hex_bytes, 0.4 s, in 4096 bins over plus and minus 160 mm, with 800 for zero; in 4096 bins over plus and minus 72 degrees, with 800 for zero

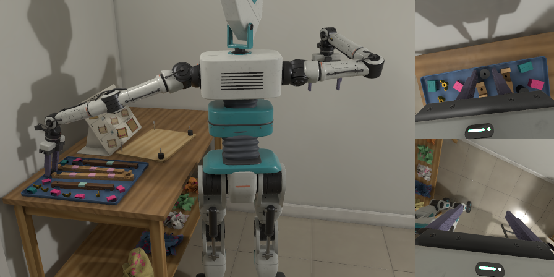R 555 546 1974, 0 100 0, 100 0 0, 128. L -750 840 1721, -23 97 6, 25 0 97, 44. Base. Camera 1623, -1 38 93, 100 3 0

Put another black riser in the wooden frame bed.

8008008008008008000007FF7FB7FE800800800FFF800800800
